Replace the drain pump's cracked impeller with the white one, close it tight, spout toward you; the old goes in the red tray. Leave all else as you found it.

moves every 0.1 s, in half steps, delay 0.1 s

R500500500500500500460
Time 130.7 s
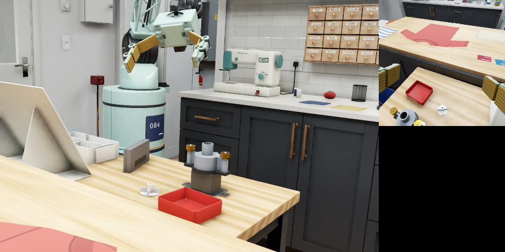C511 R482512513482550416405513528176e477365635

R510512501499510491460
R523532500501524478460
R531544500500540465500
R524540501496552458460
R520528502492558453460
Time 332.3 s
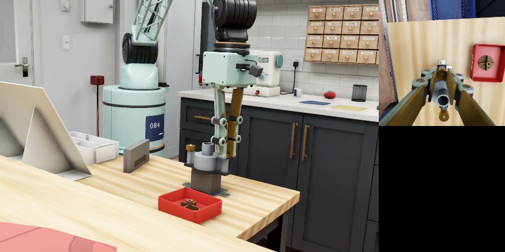C511 R527562500499600501419500442023e492410589

R500500500499508498500
R498500501500502500500
hold
hold
hold
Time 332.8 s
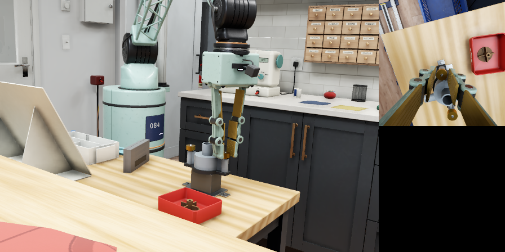C511 R527562500500600500415500447030e492410589

hold
R500500500500466500500
R500500500500430500500
R500500500500414500500
R500500500500416500500
R500500500500416500500
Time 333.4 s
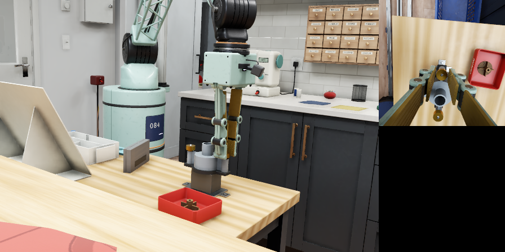C511 R527562500500600500449500414030e492410589

R500500500500416500500
R500500500500416500500
R500500500500416500500
R500500500500416500500
R500500500498416501500
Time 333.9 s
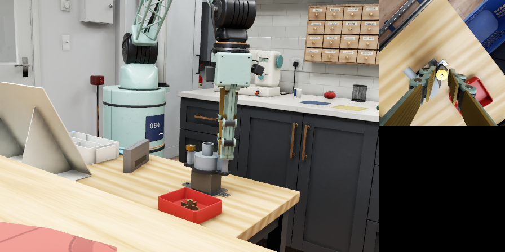C511 R527562500500600500524500403030e492410589

R500500500498416501500
R500498500501416502500
R500500500501416502500
R500500500500416500500
R500500500500416500500
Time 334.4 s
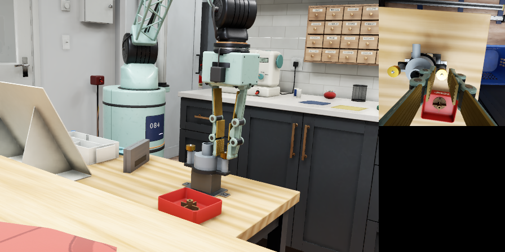C511 R527562500500600500580500441030e492409590

R500500500500416500500
R502502499500416500500
R500500500500416500500
R500498500501416502500
R500500500501416502500
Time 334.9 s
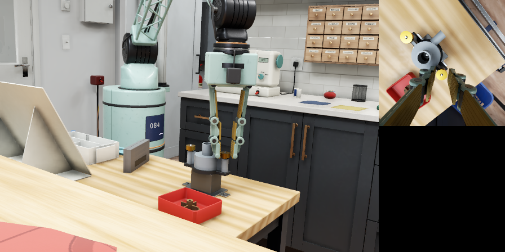C511 R527563500500600500598500522030e492409589

R500500500500416500500
R500500500500416500500
R500498500500416500500
R502500499500416500500
R500502500500420500470
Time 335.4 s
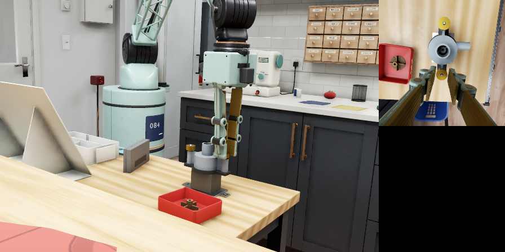C511 R527562500500600500561500579030e492410589

R500500500500444500500
R500500500500472500500
hold
hold
hold
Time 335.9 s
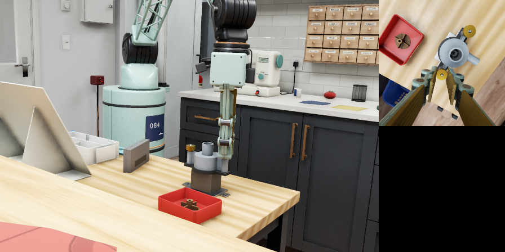C511 R527562500500600500522500597023e492410589

hold
hold
R500500500500532500500
R500500500500566500500
R500500500500582500500
R500500500500582500500
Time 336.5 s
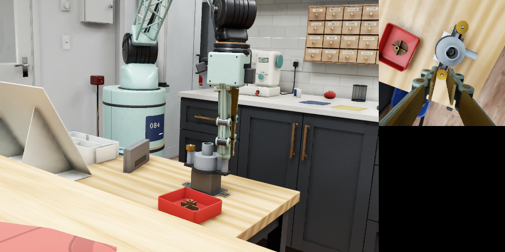C511 R527562500500600500545500590023e492410589

R500500500500582500500
R500500500500582500500
R500500500500582500500
R500500500500582500500
R500500500499582498500
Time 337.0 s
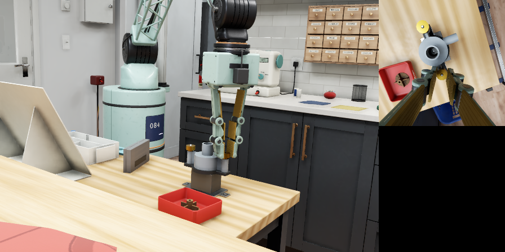C511 R527563500500600500596500528023e492410589

R500500500499582498500
R500500500500582500500
R500500500500582500500
R501500502500582500500
R500500500500582500500
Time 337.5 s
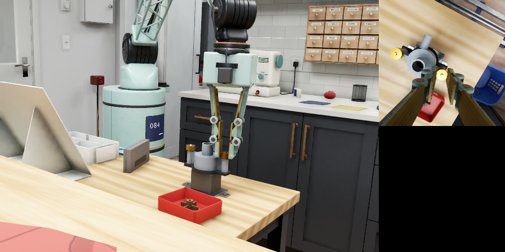C511 R527563500500600500589500454023e492410589

R500500500499582498500
R500500500499582498500
R502500499499582498500
R502500499499582498500
R502500499499582498500
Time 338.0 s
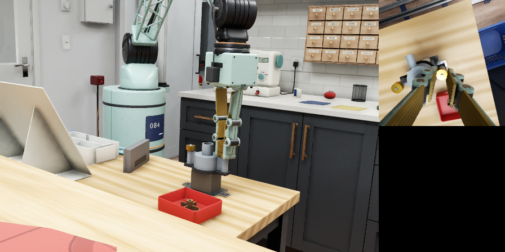C511 R527563500499600500533500406023e492410589

R502500499499584498500
R502500499499584498500
R502500499499586498500
R502500499499586498500
R502500499499584498500
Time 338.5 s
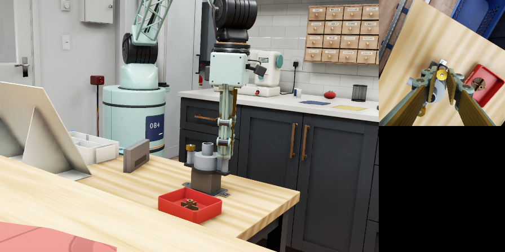C511 R527563500499600500459500409023e492410589

R502500499499556498500
R500500500500526500500
hold
hold
R500500500500502500510
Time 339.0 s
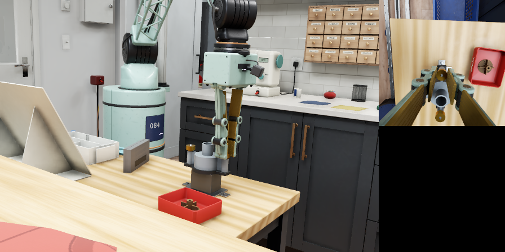C511 R527563500500600500432500426024e492410589

R500500500500502500507
hold
hold
hold
hold
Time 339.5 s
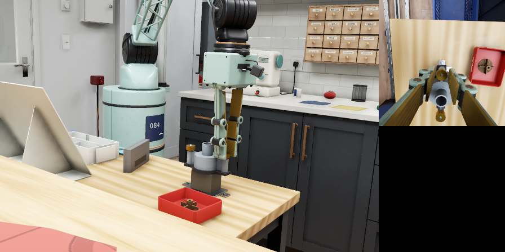C511 R527563500500600500432500427031e492410589

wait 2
R500480500
R500458500500500500540
R499432503500500500540
R497422507500500500540
R493414519500500500540
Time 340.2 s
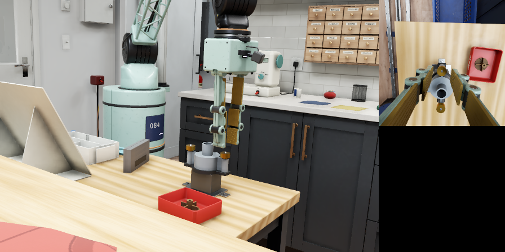C511 R527551500500600500432500427057e490403594

R487412532501500502540
R481422549503500501540
R476436560503500501534
R476448560
R481460549
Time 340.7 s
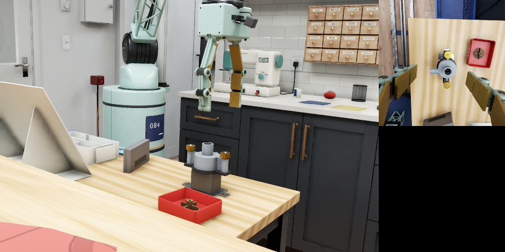C511 R522533511500600499432499427120e486390605

R489480528
hold
hold
hold
hold
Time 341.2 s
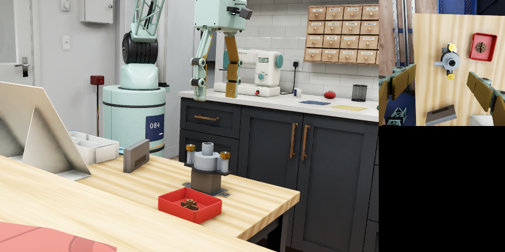C511 R520529516500600500432500427120e484384611

hold
hold
hold
hold
hold
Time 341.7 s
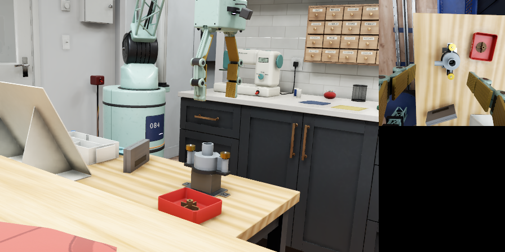C511 R520529516500600500432500427120e484384610

hold
hold
hold
hold
hold
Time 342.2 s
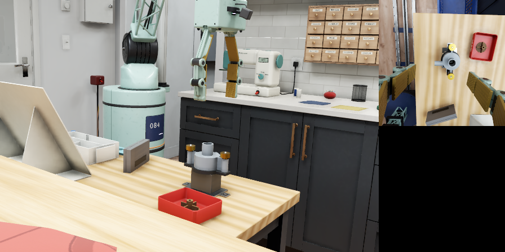C511 R520529516500600500432500427120e484384610

done
